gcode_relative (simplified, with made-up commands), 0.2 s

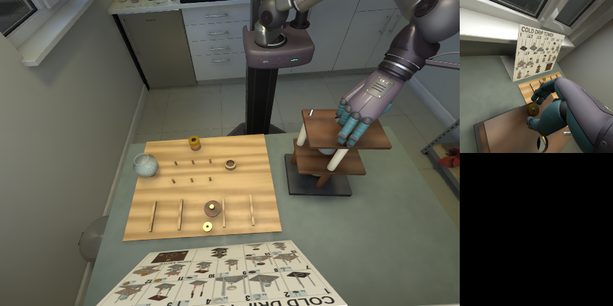R 662 90 283, -1 1 -100, 58 -82 -1, 33, tips 14 23 124, 24 70 125, 7 71 125, -10 41 61, -22 40 56. Base. Camera 957 -191 662, -58 -2 -82, 5 100 -5

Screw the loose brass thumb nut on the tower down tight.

G91 G1 X0.2 Y0.8 Z1.1 A0.3 B0.2 C20.8 S32.8
M100 (thumb) 0.9 0.0 0.0
M100 (ring) 0.1 0.2 1.1
